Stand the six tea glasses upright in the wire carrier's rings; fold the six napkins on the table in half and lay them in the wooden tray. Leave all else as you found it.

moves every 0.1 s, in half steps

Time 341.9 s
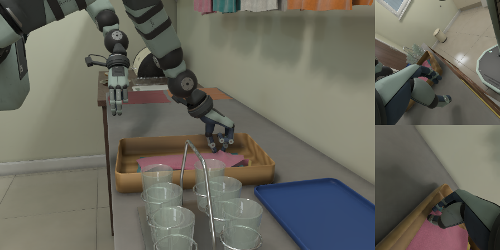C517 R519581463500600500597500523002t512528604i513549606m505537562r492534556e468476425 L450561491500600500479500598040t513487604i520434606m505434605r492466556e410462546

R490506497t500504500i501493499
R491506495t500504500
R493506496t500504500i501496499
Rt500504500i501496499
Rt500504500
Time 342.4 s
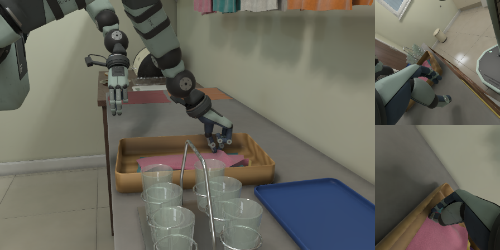C517 R518581463500600500597500523000t513532605i514545606m505537562r492534556e468475425 L450561491500600500479500598040t513487604i520434606m505434605r492466556e410462546

Rt500500499
Rt500501500i500497500
Rt501512495i502488495m500500499r500500499
Rt503524490i504478489m500500497r500500497
Rt504531483i506471482
Rm500500497
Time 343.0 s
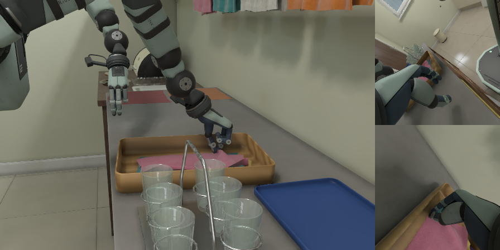C517 R518581463499600500597501523000t513533604i514543605m505537560r492534553e468475425 L450561491500600500479500598040t513487604i520434606m505434605r492466556e410462546

Rt504530484m500500497r500500498
Ri506474483r500500498
Rm500500497r500500498
R498500499r500500498
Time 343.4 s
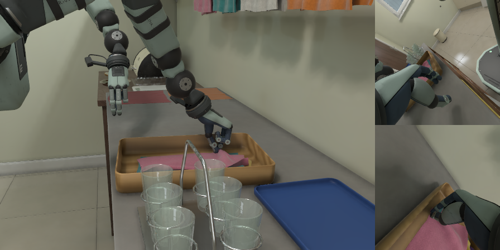C517 R518581463500600500597500523000t510536603i514542605m505537556r492534551e468476425 L450561491500600500479500598040t513487604i520434606m505434605r492466556e410462546

R499498497m500500498r500500498
R498496496m500500498r500500498
R498488496m500500498r500501498
R499480495m500501498
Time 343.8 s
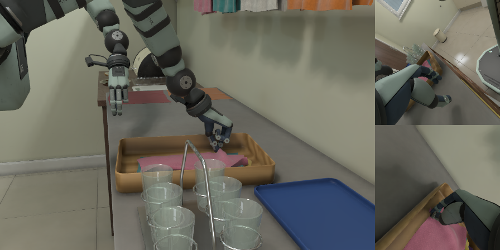C517 R518579463499600500597501523000t510536603i514542605m505537554r492534548e468474425 L450562491500600500479500598040t513487604i520434606m505434605r492466556e410462546

R502476489500502500500r500501499
R504474486502504501500r500501499
R508472484
R510474480500504500500r500501499
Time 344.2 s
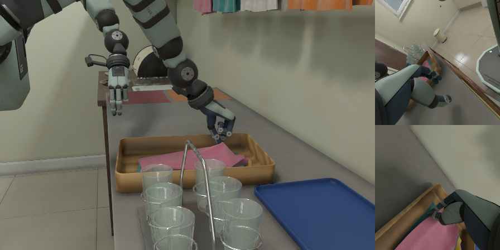C517 R520574460499600500598501521000t510536603i514542605m505538553r492536547e467471422 L450561491500600500479500598040t513487604i520434606m505434605r492466556e410462546

R511476478498506499500
R509478477500506500500
R510480476500506500500
R511482474500506500500
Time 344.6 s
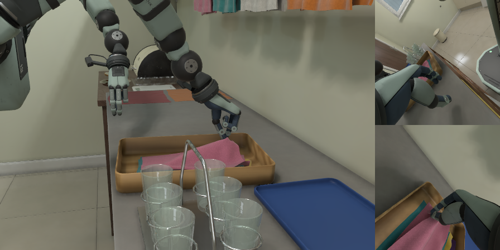C517 R522570455499600500599501516000t510536603i514542605m505538553r492536547e466468419 L450561491500600500479500598040t513487604i520434606m505434605r492466556e410462546

R510486476
R510488480500502500500
R508492484500502500500
R506494487500504500500
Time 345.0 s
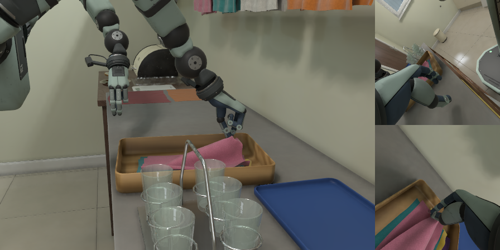C517 R524568451499600500599501515000t510536603i514542605m505538553r492536547e466466416 L450561491500600500479500598040t513487604i520434606m505434605r492466556e410462546

R501496491
hold
hold
R498496496
R495492492
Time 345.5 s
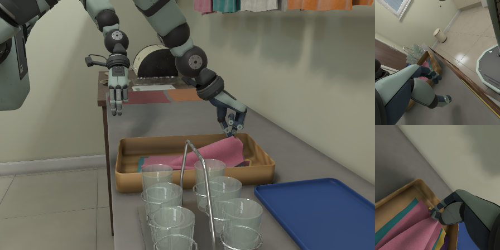C517 R525567451499600500599501514000t510536603i514542605m505538553r492536547e466466415 L450562491500600500479500598040t513487604i520434606m505434605r492466556e410462546

R491488488501500498500
R489484484
R486480480
R486476477
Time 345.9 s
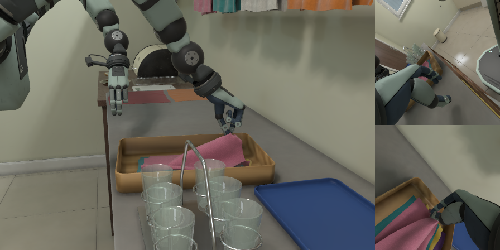C517 R523564447500600500599500514000t510536603i514542605m505538553r492536547e464462412 L450561491500600500479500598040t513487604i520434606m505434605r492466556e410462546

R487474476
R487478476
R491492476
R498506480
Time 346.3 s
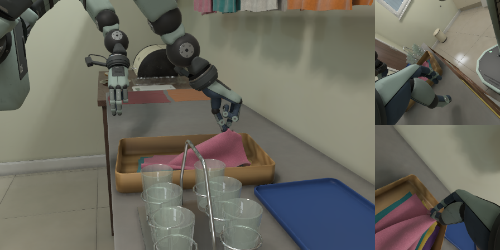C517 R521560442500600500599500514000t510536603i514542605m505538553r492536547e462458408 L450561491500600500479500598040t513487604i520434606m505434605r492466556e410462546

R506520487
R509530494
R510532499
R510530506499500497500
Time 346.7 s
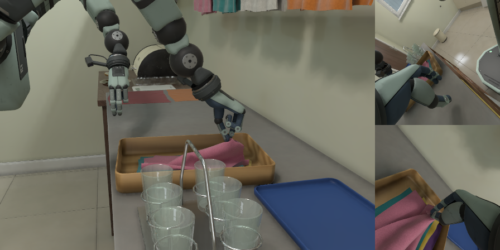C517 R522566441500600500599500514000t510536603i514542605m505538553r492536547e465462408 L450562491500600500479500598040t513487604i520434606m505434605r492466556e410462546

R510526515
R508524521
R505520526500502500500
R504516528
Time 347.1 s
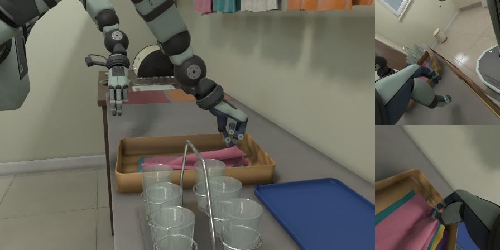C517 R525572445500600500599500513000t510536603i514542605m505538553r492536547e468467413 L450561491500600500479500598040t513487604i520434606m505434605r492466556e410462546

R503514530
R503516530
R503516530
R501516529
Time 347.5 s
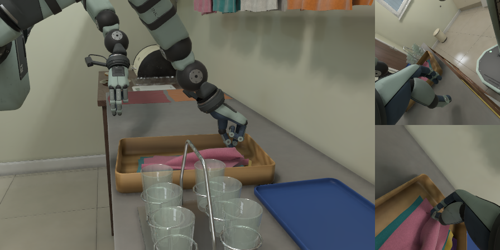C517 R526575452500600500599500513000t510536603i514542605m505538553r492536547e469472418 L450561491500600500479500598040t513487604i520434606m505434605r492466556e410462546

R499512525501502498500
R497510520
R498508515500500500500
R498506511
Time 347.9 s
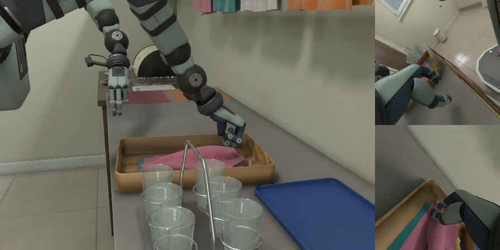C517 R526578457500600500599500512000t510536603i514542605m505538553r492536547e469475422 L450561491500600500479500598040t513487604i520434606m505434605r492466556e410462546

hold
hold
hold
R497494501
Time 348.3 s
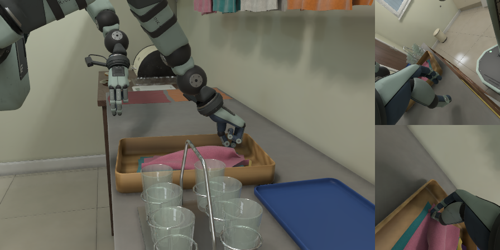C517 R525578458500600500599500512000t510536603i514542605m505538553r492536547e469475423 L450561491500600500479500598040t513487604i520434606m505434605r492466556e410462546

R498490503
R497484505
R497480505500498500500
R496476507
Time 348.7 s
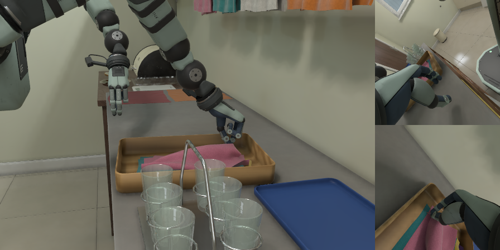C517 R525575459500600500599500513000t510536603i514542605m505538553r492536547e468474423 L450562491500600500479500598040t513487604i520434606m505434605r492466556e410462546

R497474510502498501500
R495470511
R495472511500498500500
R498478515
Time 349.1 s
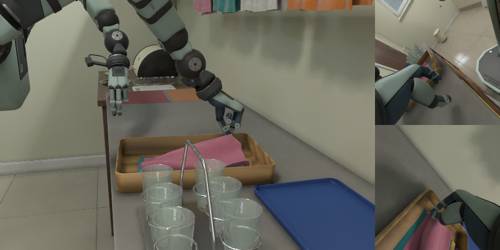C517 R525569462500600500599500515000t510536603i514542605m505538553r492536547e466470423 L450561491500600500479500598040t513487604i520434606m505434605r492466556e410462546

R500490519500498500500
R504506516
R505520510
R505522503
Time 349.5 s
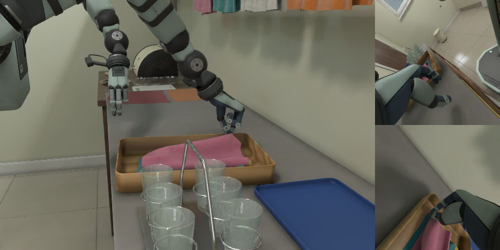C517 R526571465500600500599500515000t510536603i514542605m505538553r492536547e466472425 L450562491500600500479500598040t513487604i520434606m505434605r492466556e410462546

R502518497
R501514494
R501510494
hold
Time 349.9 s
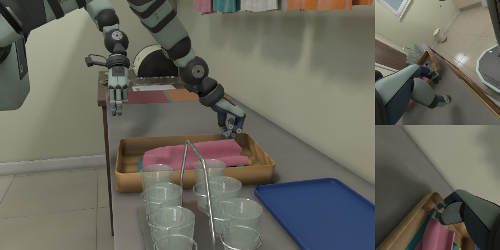C517 R526574464500600500599500515000t510536603i514542605m505538553r492536547e467475426 L450561491500600500479500598040t513487604i520434606m505434605r492466556e410462546

hold
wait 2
R498498496500496500500 L501498494
R498498496500490500500 L505498489
R498498496500484500500 L510498483
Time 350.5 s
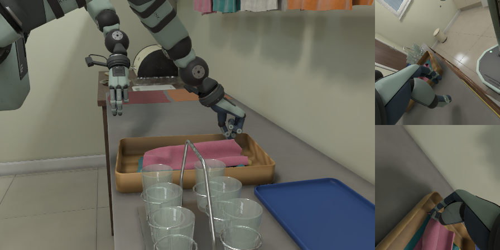C517 R526574464500600500598500517000t510536603i514542605m505538553r492536547e468474425 L451561490500600500479500598040t513487604i520434606m505434605r492466556e411462546

R498498496500478500500 L515498479
R498498496500472500500 L518498474
R498498496500468500500 L520498470
R499498495500466500500 L523498470
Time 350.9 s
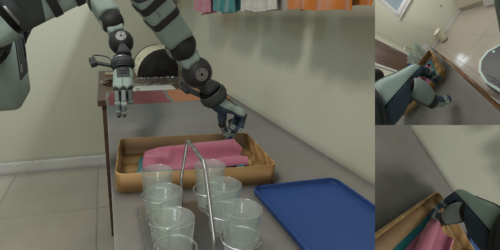C517 R526574464500600500593500538000t509536603i514542605m505538553r492536547e469473421 L455561485500600500479500598040t513487604i520434606m505434605r492466556e415462542

R498498496500466500500 L522498467
R496498495500466500500 L524498468
R496498495500466500500 L523498470
R498498496500466500500 L521498469
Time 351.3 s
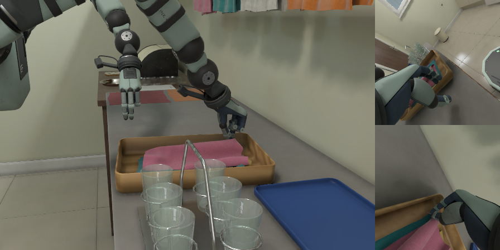C517 R526574463500600500580500560000t509537603i514541604m505538553r492536547e470473416 L461561479500600500479500598040t513487604i520434606m505434605r492466556e421463537

R498498496502466501500 L523496470500500500500
R498498496502466501500 L523498470
R496498495500466500500 L522498471
R495498497500466500500 L523498470
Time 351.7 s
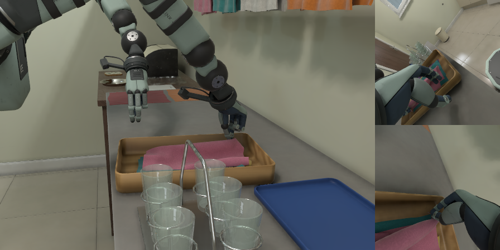C517 R526574463500600500562500578000t509537603i514541604m505538553r492536547e472475411 L466561472500600500479500598040t513487604i520434606m505434605r492466556e426464532

R495498497500466500500 L523498470
R498498496500466500500 L522498471
R498498496500466500500 L522496471
R497498498500466500500 L520498470
